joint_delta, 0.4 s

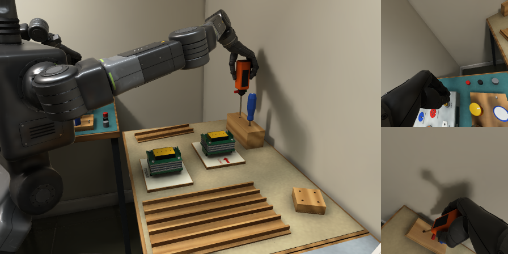R joints 106 17 -97 43 67 -78 60, 717 -230 238, -1 -4 -100, 85 -53 1, 36, tips 14 21 124, 20 71 125, 3 72 125, -13 73 122, -28 68 109. L joints 100 99 -82 133 78 -71 37, 359 380 202, 0 -1 -100, -100 0 0, 0, tips 14 -41 125, 21 -51 126, 4 -52 125, -13 -51 122, -27 -53 109. Torso joints 260. Base. Camera -229 -812 529, 68 60 -42, 67 -75 0

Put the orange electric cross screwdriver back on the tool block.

R466519496531483528537485t502539486i501479494m501489496r501493498l500500500 L500500500500500500499500t501497499i500500500r500501500l500500500 B500500500
